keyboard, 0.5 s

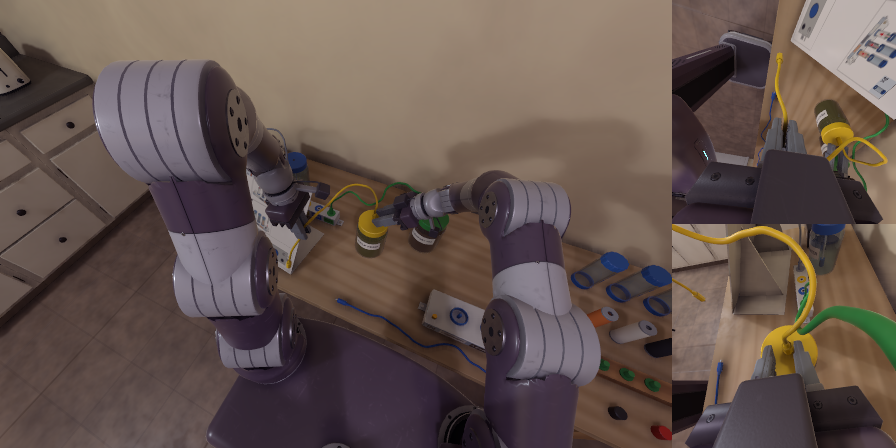R 128 646 484, -70 67 25, 35 1 94, 28. L -80 544 366, 22 97 -8, 36 0 93, 9. Base. Camera 827, 0 81 58, 100 0 0

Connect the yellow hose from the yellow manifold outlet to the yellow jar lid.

R> d11 r6 s71 L> d1 x2
